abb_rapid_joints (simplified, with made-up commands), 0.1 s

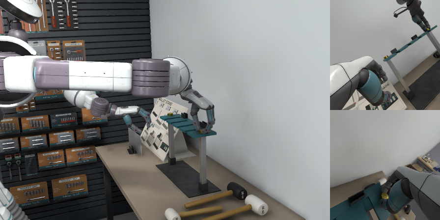R joints 105 36 -94 98 55 -103 120, 769 -178 291, 0 2 -100, 51 -86 -1, 18, tips 21 38 153, 30 77 155, 6 76 154. L joints 86 73 -103 125 -25 -41 104, 646 257 204, 55 -15 -82, -80 21 -57, 34, tips 21 -31 153, 29 -85 154, 6 -85 154. Torso joints 513. Base. Camera 114 -1455 693, 35 91 -22, 93 -37 -4
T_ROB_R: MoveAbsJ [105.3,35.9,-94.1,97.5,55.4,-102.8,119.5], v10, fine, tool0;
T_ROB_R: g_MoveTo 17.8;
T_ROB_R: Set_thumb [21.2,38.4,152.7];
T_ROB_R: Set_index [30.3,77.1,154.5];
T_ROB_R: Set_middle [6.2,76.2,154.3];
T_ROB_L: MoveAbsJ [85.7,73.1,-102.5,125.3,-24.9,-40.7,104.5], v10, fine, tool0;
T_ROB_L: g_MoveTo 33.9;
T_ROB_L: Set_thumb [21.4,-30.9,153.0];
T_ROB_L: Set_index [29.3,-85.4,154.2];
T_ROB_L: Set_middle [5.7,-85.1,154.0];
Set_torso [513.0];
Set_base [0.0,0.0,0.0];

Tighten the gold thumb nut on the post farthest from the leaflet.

T_ROB_R: MoveAbsJ [108.1,31.5,-98.3,91.6,63.3,-108.4,133.2], v300, fine, tool0;
T_ROB_R: g_MoveTo 18.2;
T_ROB_R: Set_thumb [21.2,37.4,152.7];
T_ROB_R: Set_index [30.3,78.1,154.5];
T_ROB_R: Set_middle [6.2,77.2,154.3];
T_ROB_L: MoveAbsJ [85.6,73.1,-102.6,125.3,-24.9,-40.7,104.5], v10, fine, tool0;
T_ROB_L: Set_thumb [21.5,-30.9,152.8];
Set_base [0.0,-0.1,0.0];
